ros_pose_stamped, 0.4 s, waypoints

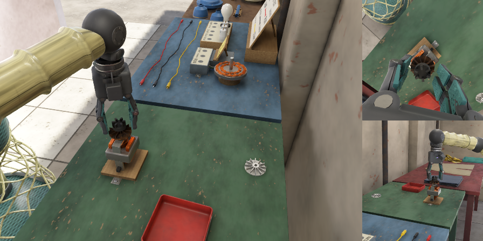R 683 46 936, -1 -1 -100, 80 60 -1, 58. Camera 1027 -427 1389, -27 73 -63, 94 35 0
pose: {position: {x: 0.6833, y: 0.0456, z: 0.9356}, orientation: {x: -0.446, y: -0.895, z: 0.006, w: 0.001}}
gripper: {position: 0.0578}

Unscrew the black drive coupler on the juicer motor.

pose: {position: {x: 0.6845, y: 0.0462, z: 0.9353}, orientation: {x: -0.776, y: -0.630, z: 0.005, w: -0.004}}
